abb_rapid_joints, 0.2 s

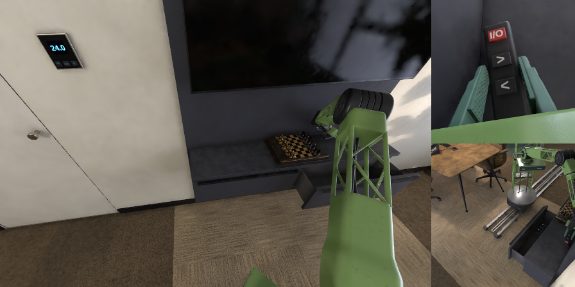R joints -14 65 68 104 -36 110, 1196 134 262, 62 -44 -66, -58 -82 0, 43. Torso joints 608. Camera 6 244 997, 59 44 -68, 60 -80 0
MoveAbsJ [-13.6,65.1,67.5,104.2,-35.9,109.6], vmax, fine, tool0;
g_MoveTo 42.9;
Set_torso [608.0];

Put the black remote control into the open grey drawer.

MoveAbsJ [-12.9,62.5,71.1,101.0,-35.9,113.2], vmax, fine, tool0;
g_MoveTo 30.0;
